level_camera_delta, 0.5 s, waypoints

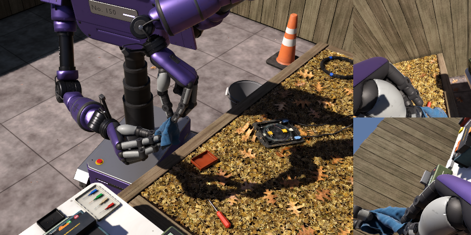R -79 1130 1245, 97 -19 -17, -16 4 -99, 0, tips 26 69 219, 42 89 220, 12 90 220, -18 75 98, -38 74 89. L -11 1002 1242, -8 97 -22, -94 0 34, 0, tips 27 -68 217, 42 -89 219, 11 -88 218, -18 -75 98, -39 -73 89. Camera 2066, 0 63 77, 100 0 0

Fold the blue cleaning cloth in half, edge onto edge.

R501507507507502521500t502521493i497490496m499489495r500500500l501499500 L509527487498535501500t502484495i498507497m499506497r500500500l501500500
